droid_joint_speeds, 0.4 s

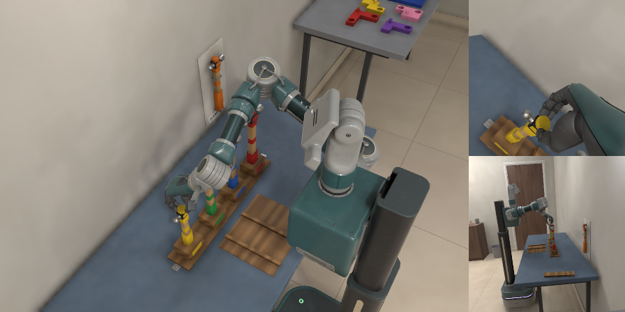R joints 106 13 -102 117 -120 78 -81, 452 124 244, 4 1 -100, 98 21 4, 19, tips 14 29 124, 24 62 125, 6 63 125, -10 43 56, -22 41 51. Torso joints 620. Base. Camera -132 639 1304, 40 -54 -74, -83 -55 -4

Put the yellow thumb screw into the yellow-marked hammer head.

[-0.05, -0.62, 0.05, -0.71, 0.72, 1.09, 1.60, 0.95, 0.000, 0.000, 0.000, 0.000, 0.000, 0.000, 0.000, 0.000, 0.000, 0.000, 0.000, 0.000, 0.000, 0.000, 0.000, -0.001, 0.000, 0.000, 0.000]
